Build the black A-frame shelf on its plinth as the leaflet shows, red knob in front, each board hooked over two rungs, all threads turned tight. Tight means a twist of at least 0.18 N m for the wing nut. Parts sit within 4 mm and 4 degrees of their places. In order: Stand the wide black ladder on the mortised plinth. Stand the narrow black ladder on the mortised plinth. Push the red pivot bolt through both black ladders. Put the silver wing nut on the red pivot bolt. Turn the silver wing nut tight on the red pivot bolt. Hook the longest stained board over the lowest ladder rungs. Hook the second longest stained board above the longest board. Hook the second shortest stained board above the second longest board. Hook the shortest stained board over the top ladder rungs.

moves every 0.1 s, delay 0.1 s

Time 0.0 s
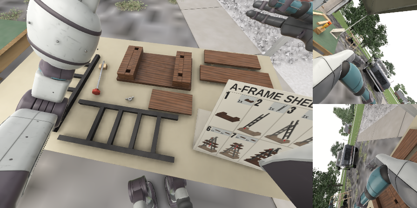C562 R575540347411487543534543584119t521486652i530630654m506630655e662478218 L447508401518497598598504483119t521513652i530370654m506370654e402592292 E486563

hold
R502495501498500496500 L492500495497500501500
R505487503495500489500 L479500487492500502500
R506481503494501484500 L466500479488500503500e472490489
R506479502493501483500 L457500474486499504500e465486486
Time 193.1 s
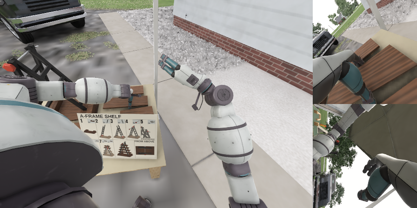C550 R514572368454503589433433468064t521516653i534600654m509600654e581641236 L444683411488599499511500401119t521514652i530371654m506370654e366577328 E534550

hold
Lt500495501i500506501m500504500
Lt500494501i500508501m500505500
Lt500493501i500507500m500506500
Lt500495501i501500500m500506500
Lt500501500i500499500m500506500
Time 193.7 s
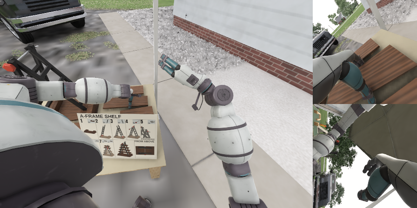C550 R514572368454503589433433468064t521516653i534600654m509600654e581641236 L444683411488599499511500401111t521508653i530378654m506377654e366577328 E534550

Lm500506500
Lt500497502i500506501m500502501
Lt500485504i500512502m500504501
Lt500475504i500517502m500507500
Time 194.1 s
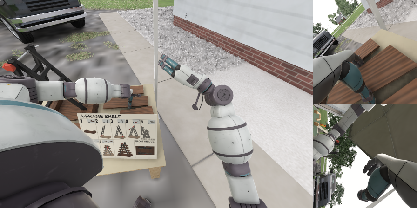C550 R514572368454503589433433468064t521516653i534600654m509600654e581641236 L444683411488599499511500401107t521507654i530381655m506380655e366576328 E534550

Lt500474504i499517502m500509500
hold
Lt501476503m500509500
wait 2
L500493500
L500484499500501500500
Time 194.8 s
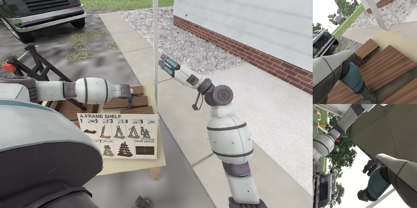C550 R514573368454503589433433468064t521516653i534600654m509600654e581641236 L444682410488599499511500401104t522505654i530381655m506380655e366576328 E534550

L500475500e494481501
L501471499500502500500
L500471500
L500478499
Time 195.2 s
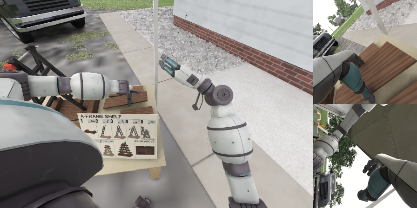C550 R514573369454503589433433468064t521516653i534600654m509600654e581641236 L444671410488599500509501400104t522505654i530381655m506380655e363569328 E534550

L500487500
L501495500
hold
hold
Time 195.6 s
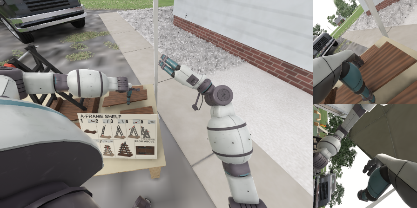C550 R514573369454503589433433468064t521516653i534600654m509600654e581641236 L444668410488599499509500400104t522505654i530381655m506380655e362567328 E534550

Lt499477503i500518502
hold
L500504500
L500513500
L500521500
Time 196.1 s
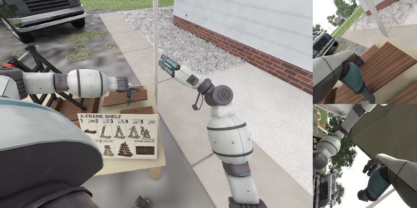C550 R514573369454503589433433468064t521516653i534600654m509600654e581641236 L444669411488599499509500400104t521505654i530381655m506381655e363568328 E534550

L500523500
L500521500
L500517499
L500513499
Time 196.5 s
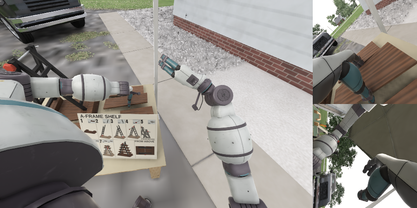C550 R514573368454503589433433468064t521516653i534600654m509600654e581641236 L444679410488599499509500400104t521506654i530382655m506381655e365574328 E534550

L500510500
L500507500
L500504500
hold
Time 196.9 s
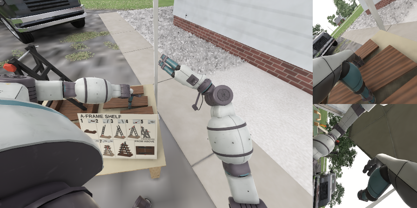C550 R514573369454503589433433468064t521516653i534600654m509600654e581641236 L444683411487599499509501400104t521506654i530382656m506381655e366576328 E534550

hold
L500501499t500488502i500508501m500504500
Lt500501500i500501500m500501500
Li500499500m500499500
hold
Lt500499500i500499500m500499500
Lt501500500m500499500
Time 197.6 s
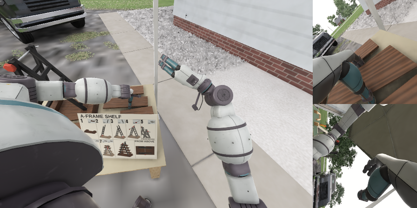C550 R514573369454503589433433468064t521516653i534600654m509600654e581642236 L444683410488599499509500400109t521508653i530379655m506379654e366576328 E534550

Lt500502499i500500501m500495500
Lt500505499i500496500m500490500
Lt500505499i500495499m500492500
Li500493498
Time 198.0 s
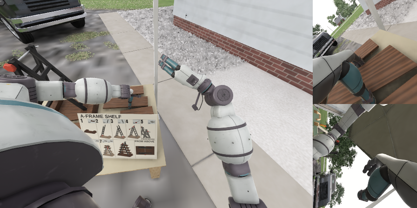C550 R514573369454503589433433468064t521516653i534600654m509600654e581641236 L444683410488599499509500400118t521512652i530376655m506371655e366576328 E534550

hold
hold
Lt501501500
Lt501502500
hold
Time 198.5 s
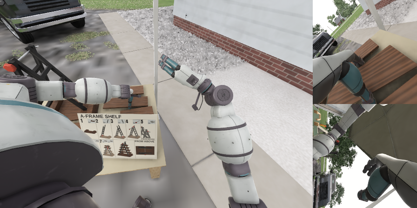C550 R514573369454503589433433468064t521516653i534600654m509600654e581641236 L444683410488599499509500400119t522513652i530370653m506370655e366576328 E534550

hold
hold
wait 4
Lt500501499
hold
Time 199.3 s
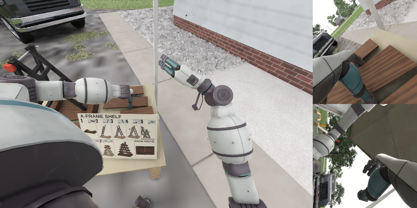C550 R514573369454503589433433468064t521516653i534600654m509600654e581641236 L444683410488599499509500400119t522514652i530370653m506370655e366576328 E534550

hold
Lt499500500
Lt500499500
Lt500497501
Lt500499501
hold
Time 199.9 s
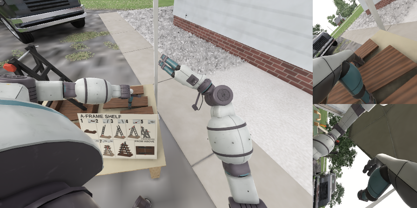C550 R514573369454503589433433468064t521516653i534600654m509600654e581641236 L444683410488599499509500400119t522512652i530370653m506370655e366576328 E534550

Lt500502500
hold
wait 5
L500500498500502500500
L500500497500503500500
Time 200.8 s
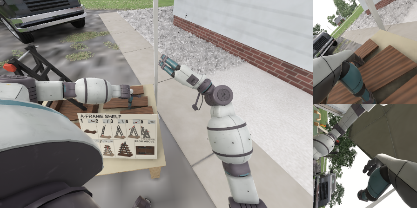C550 R514573369454503589433433468064t521516653i534600654m509600654e581641236 L444683410488599499509500400119t522514652i530370653m506370655e365576328 E534550

L500500497
hold
hold
hold
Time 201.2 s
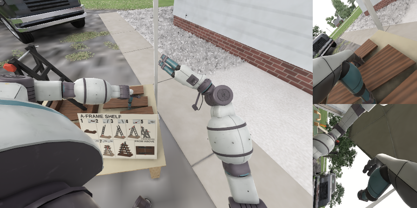C550 R514573369454503589433433468064t521516653i534600654m509600654e581641236 L444683409488599500506500400119t522513652i530370653m506370655e365575328 E534550

Lt500492501i500503501m500504500
Lt500491501i500505501m500505500
Lt500492501m500505500
Lt500494500i500501500m500505500
Lt500494500i500499500m500505500
Lt499500500m500505500
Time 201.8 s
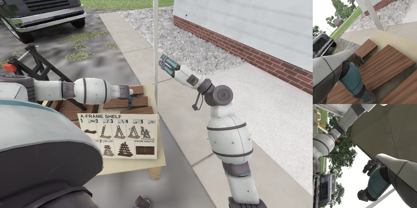C550 R514573369454503589433433468064t521516653i534600654m509600654e581641236 L444683409488599500506501400107t522502653i530373654m506377654e365575328 E534550

Lt500491501i500508501m500503500
Lt500480502i499515503m500506501
Lt501471501i499518503m500509501
hold
Lt501472500i500517502m500510500
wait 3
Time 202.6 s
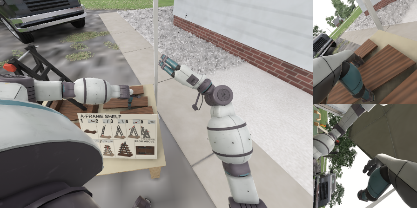C550 R514573369454503589433433468064t521516653i534600654m509600654e581641236 L444683409488599499506500400102t522501653i530378655m506378655e365575328 E534550

L500492500
L500484500
L500475501
L500471500
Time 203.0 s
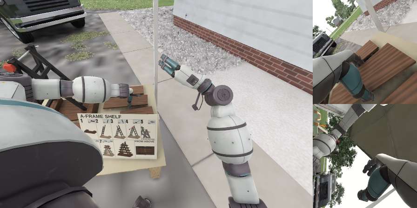C550 R514573368454503589433433468064t521516653i534600654m509600654e581641236 L444677409488599500506500400102t522500653i530378655m506378655e364572328 E534550

L500471500
L500477500
L500487500
hold
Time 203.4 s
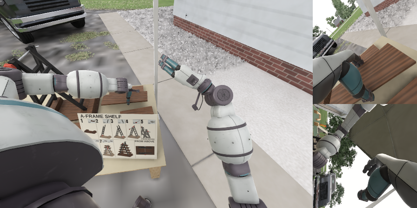C550 R514573369454503589433433468064t521516653i534600654m509600654e581641236 L444668409488599500506501400102t522500653i530378655m506378655e361567328 E534550

hold
hold
L489496500500499504500
L476493499499497508500
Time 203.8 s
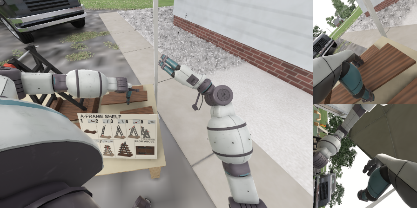C550 R514573368454503589433433468064t521516653i534600654m509600654e581641236 L442668409486599500507500400102t522500653i530378655m506378655e361566327 E534550

L466490498498496510500
L464490498498496510500
L465491498499496510500
L469492498499496509500
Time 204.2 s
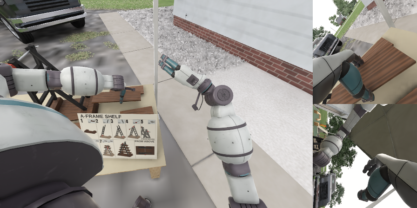C550 R514573369454503589433433468064t521516653i534600654m509600654e581641236 L427664409473596496513500401102t522500653i530378655m506378655e358560326 E534550

L474493499499496508500
L480495500499497506500
L489498499499499504500
hold
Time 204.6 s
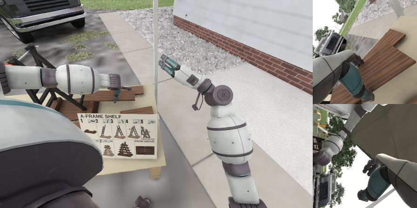C550 R514573369454503589433433468064t521516653i534600654m509600654e581641236 L418662408465594494517500401102t522500653i530378655m506378655e357557325 E534550

hold
hold
L496498499
L491497498
L489497497
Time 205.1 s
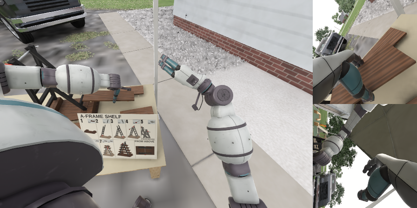C550 R514573368454503589433433468064t521516653i534600654m509600654e581641236 L416662408465593494517500401102t522500653i530378655m506378655e356555324 E534550

L489497497
L489497497
L489497498
L490498498
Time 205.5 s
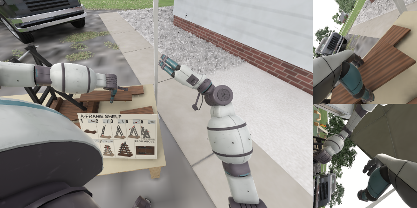C550 R514573369454503589433433468064t521516653i534600654m509600654e581641236 L412661407465593494517500401102t522500653i530378655m506378655e355550323 E534550

L490498498
L490497498
L491497498
hold
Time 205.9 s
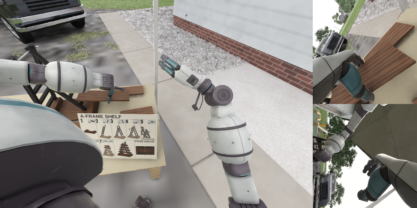C550 R514573369454503589433433468064t521516653i534600654m509600654e581641236 L407660406465593494517500401102t522500653i530378655m506378655e353546322 E534550

hold
L500499500
hold
hold
hold
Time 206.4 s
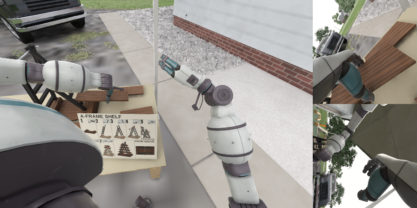C550 R514573369454503589433433468064t521516653i534600654m509600654e581641236 L407660406465593494517500401102t522500653i530378655m506378655e353546322 E534550

L492499498500500501500
L483498497500500502500
L478499496500500503500
L479501495500500504500
L481506496499500506500
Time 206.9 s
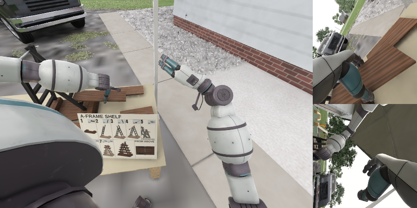C550 R514573369454503589433433468064t521516653i534600654m509600654e581641236 L399660405462592494517501401102t522500653i530378655m506378655e352541321 E534550

L485511497499500507500
L492517499498500508500
L497520499498500509500
L499517500499500508500
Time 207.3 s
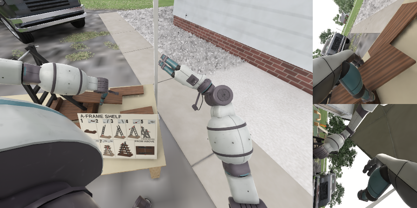C550 R514573369454503589433433468064t521516653i534600654m509600654e581641236 L394665403453588492517500401102t522500653i530378655m506378655e353548322 E534550

L500512500499500506500
L500508500500500504500
L500507499500500503500
L500504499
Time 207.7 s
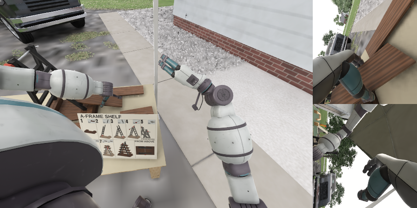C550 R514573369454503589433433468064t521516653i534600654m509600654e581641236 L393670403446584491517500401102t522500653i530378655m506378655e355555323 E534550

hold
L500500500500500501500
hold
hold
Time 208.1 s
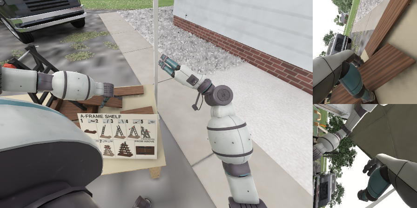C550 R514573369454503589433433468064t521516653i534600654m509600654e581641236 L393671403445583490517500402102t522500653i530378655m506378655e355556323 E534550

L500501500t500479501i500512502m500507500
Lt500493501i500504501m500502500
Lt500501500i500499500m500499500
hold
Lm500499500
Lt501500500i500499500m500499500
Lt500502500i500500501m500497500
Lt500506500i500495499m500494500
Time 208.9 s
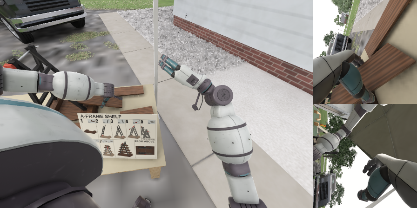C550 R514573369454503589433433468064t521516653i534600654m509600654e581641236 L393671403445583491517500402108t522503653i530375654m506376655e355556323 E534550

Lt500510499i500496499
Li500497499
Lt500504499i500497499
Li500499500
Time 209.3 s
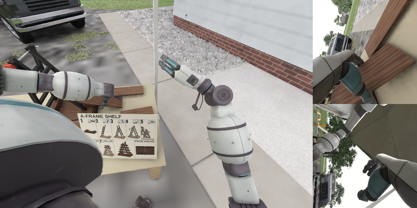C550 R514573369454503589433433468064t521516653i534600654m509600654e581641236 L393671403445583491517500401119t522513652i530370653m506370655e355556323 E534550

hold
Li500501500
L501500500
L508503502500500499500
L516507503
